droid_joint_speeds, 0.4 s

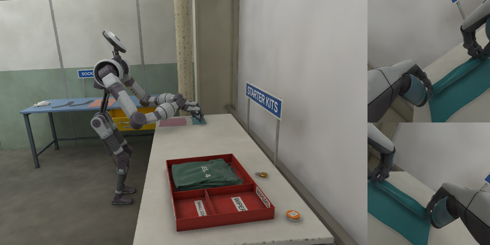R joints 49 26 -44 96 1 -55 46, 816 -72 841, 36 4 -93, 92 11 37, 0, tips 22 54 151, 28 71 155, 6 65 152. L joints 45 29 -38 98 3 -52 42, 811 134 840, 38 -4 -93, -92 8 -38, 0, tips 23 -53 151, 31 -70 154, 6 -65 151. Torso joints 509. Base. Camera 641 -2422 1539, 1 96 -29, 100 -2 -4

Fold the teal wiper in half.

[0.02, -0.01, -0.01, -0.03, 0.08, -0.04, -0.03, 1.00, 0.000, 0.000, 0.000, 0.000, 0.000, 0.000, 0.000, 0.000, 0.000, 0.03, 0.00, -0.02, -0.03, 0.10, -0.06, -0.04, 1.00, 0.000, 0.000, 0.000, 0.000, 0.000, 0.000, 0.000, 0.000, 0.000, 0.000, 0.000, 0.000, 0.000]
